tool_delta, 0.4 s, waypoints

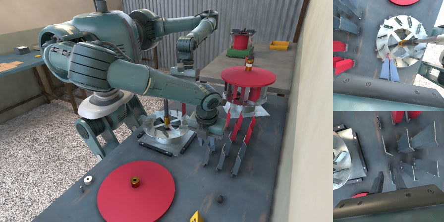R 115 464 527, 9 98 19, 86 2 -51, 28. L 48 390 742, -9 98 -20, -87 2 50, 0. Base. Camera 561, -3 52 85, 100 6 0

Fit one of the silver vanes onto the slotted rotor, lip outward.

R500500501500500500472 L500500500 B500500500
